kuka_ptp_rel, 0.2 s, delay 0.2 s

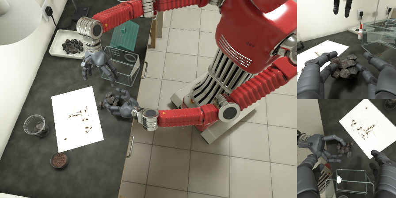R joints 103 22 -61 43 -98 94 -102, 760 -214 934, 20 31 -93, 55 -82 -16, 124, tips 19 -70 146, 18 70 147, -18 70 146, -18 -70 146. L joints 75 -3 -45 41 -82 47 -163, 760 -158 816, 30 -90 -30, -95 -28 -13, 65, tips 18 51 147, 18 -31 147, -18 -32 149, -18 32 150. Torso joints 260. Camera 887 331 1808, -24 -35 -90, -81 59 -1

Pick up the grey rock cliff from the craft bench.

R: PTP_REL {A1 0.03, A2 -0.08, A3 -0.01, A4 -0.20, A5 -0.01, A6 -0.01, A7 -0.11}
R: GRIP(124.0)
L: PTP_REL {A1 0.21, A2 -0.28, A3 0.18, A4 -0.78, A5 0.23, A6 0.13, A7 -0.56}
L: GRIP(65.8)
L: SET_ring({ring_x -1.0, ring_y -1.1, ring_z 0.1})
